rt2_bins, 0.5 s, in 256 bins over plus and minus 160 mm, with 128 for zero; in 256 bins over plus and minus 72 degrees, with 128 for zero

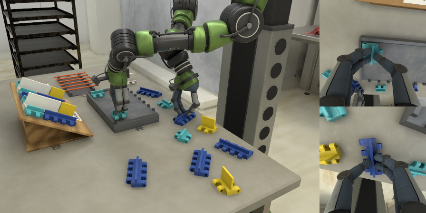R 255 58 31, 0 0 -100, 37 -93 0, 7, tips 0 -12 146, 12 12 147, -12 12 147. L 482 -8 70, 0 0 -100, -1 -100 0, 2, tips 0 8 144, 12 -10 146, -12 -11 146. Base. Camera 802 807 482, -46 -78 -42, -86 50 1

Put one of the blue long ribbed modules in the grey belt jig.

0 128 128 128 128 128 128 255 128 132 126 128 127 126 128 126 126 127 128 122 128 128 128 255 128 128 128 128 128 128 128 128 128 128 128 128
